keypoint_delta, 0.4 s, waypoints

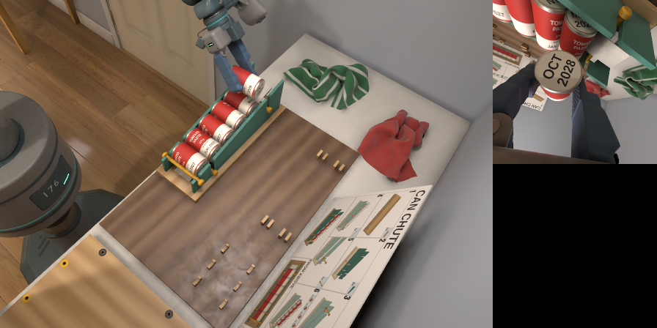R 42 688 675, 53 73 -42, 52 11 85, 53. Base. Camera 885, 4 86 51, 100 -5 0

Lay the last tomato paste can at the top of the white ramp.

R524506543525512536525471511 B500500500
